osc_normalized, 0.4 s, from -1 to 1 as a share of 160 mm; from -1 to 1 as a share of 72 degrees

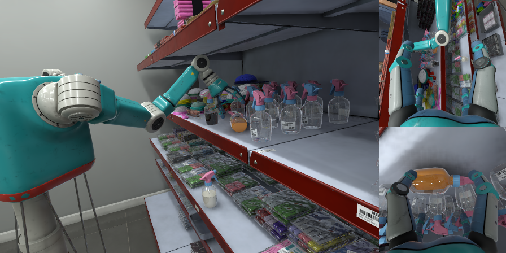R 548 -525 464, 20 -50 -84, 81 -39 43, 120, tips 0 -67 123, 67 0 123, 0 66 124, -66 0 124. L 349 69 594, 3 -93 -36, -90 14 -42, 126, tips 0 73 123, 73 0 123, 0 -73 123, -73 0 123. Camera -343 -773 599, 87 44 -22, 43 -90 -11

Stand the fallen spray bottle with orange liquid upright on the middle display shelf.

[0.004, -0.018, -0.039, 0.026, 0.011, 0.002, -0.89, 0.000, 0.000, 0.000, 0.000, 0.000, 0.000, 0.000, 0.000, 0.000, 0.000, 0.000, 0.000, 0.000, 0.000, 0.000, 0.000, 0.000, 0.000, -1.00, 0.000, 0.000, 0.000, 0.000, 0.000, 0.000, 0.000, 0.000, 0.000, 0.000, 0.000, 0.000]
